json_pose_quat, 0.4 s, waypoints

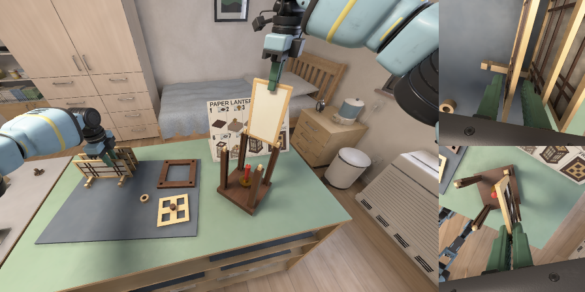R 595 -162 438, 0 2 -100, 77 -63 -1, 5. L 619 433 118, 1 -1 -100, 100 1 1, 26. Base. Camera 148 -2 606, 75 -2 -66, -2 -100 0
{"right": {"position": [0.595, -0.162, 0.438], "rotation": [0.006, -0.904, -0.427, -0.005], "gripper": 0.005}, "left": {"position": [0.619, 0.433, 0.118], "rotation": [0.005, 0.702, 0.712, -0.001], "gripper": 0.026}, "base": [0.000, 0.000, 0.000]}

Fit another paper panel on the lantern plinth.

{"right": {"position": [0.595, -0.162, 0.433], "rotation": [0.005, -0.904, -0.427, -0.004], "gripper": 0.000}, "left": {"rotation": [0.006, 0.702, 0.712, -0.001], "gripper": 0.000}}
